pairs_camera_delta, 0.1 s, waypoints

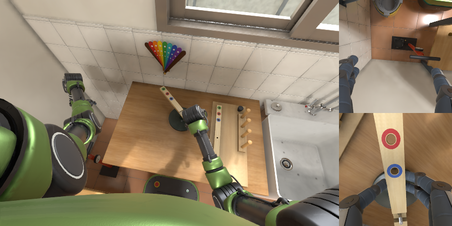R 135 68 890, -11 41 90, -82 47 -32, 25, tips 0 -21 144, 12 22 146, -12 22 146. L -505 -2 955, 0 47 88, -19 87 -46, 126, tips 0 75 145, 12 -74 147, -12 -74 147. Camera 908, 0 -47 -88

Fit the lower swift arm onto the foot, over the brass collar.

R: position x=+0 y=+0 z=-2 rotation rx=+0.2 ry=-0.1 rz=+0.1 grip=-15 thumb thumb_x=+0 thumb_y=+14 thumb_z=-5 index index_x=+0 index_y=-13 index_z=-4 middle middle_x=+0 middle_y=-15 middle_z=-5 | L: position x=+1 y=+0 z=+0 rotation rx=+0.0 ry=+0.0 rz=-0.1
